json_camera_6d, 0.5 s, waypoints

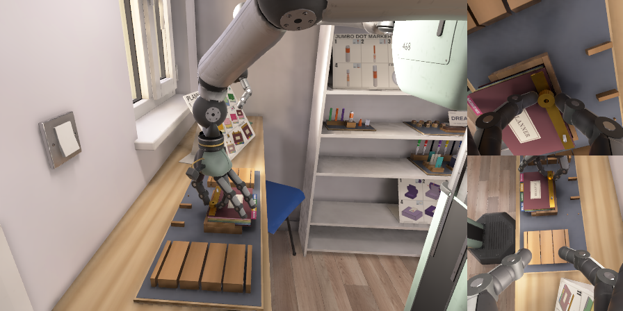R -4 -164 894, -5 97 -22, -100 -3 6, 31, tips 0 -25 145, 23 100 132, 0 24 147, -23 102 129. L -51 116 713, 1 92 39, -87 -19 46, 18, tips 0 20 145, 23 -97 134, 0 -16 147, -23 -98 132. Base. Camera 455, 0 -92 -38
{"right": {"position": [-0.004, -0.164, 0.894], "rotation": [-0.054, -0.220, -0.974, -0.998, -0.032, 0.062], "gripper": 0.031, "thumb": [0.000, -0.025, 0.145], "index": [0.023, 0.100, 0.132], "middle": [0.000, 0.024, 0.147], "ring": [-0.023, 0.102, 0.129]}, "left": {"position": [-0.051, 0.116, 0.713], "rotation": [-0.500, 0.340, -0.797, -0.866, -0.190, 0.462], "gripper": 0.018, "thumb": [0.000, 0.020, 0.145], "index": [0.023, -0.097, 0.134], "middle": [0.000, -0.016, 0.147], "ring": [-0.023, -0.098, 0.132]}, "base": [0.000, 0.000, 0.000]}

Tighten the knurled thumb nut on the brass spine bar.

{"right": {"position": [-0.004, -0.164, 0.895], "rotation": [-0.054, -0.221, -0.974, -0.998, -0.033, 0.062], "gripper": 0.031, "thumb": [0.000, -0.025, 0.145], "index": [0.023, 0.104, 0.128], "middle": [0.000, 0.024, 0.147], "ring": [-0.023, 0.102, 0.129]}, "left": {"position": [-0.051, 0.115, 0.715], "rotation": [0.512, 0.335, -0.791, -0.859, 0.199, -0.472], "gripper": 0.020, "thumb": [0.000, 0.020, 0.145], "index": [0.023, -0.103, 0.129], "middle": [0.000, -0.016, 0.146], "ring": [-0.023, -0.103, 0.129]}, "base": [0.000, 0.000, 0.000]}
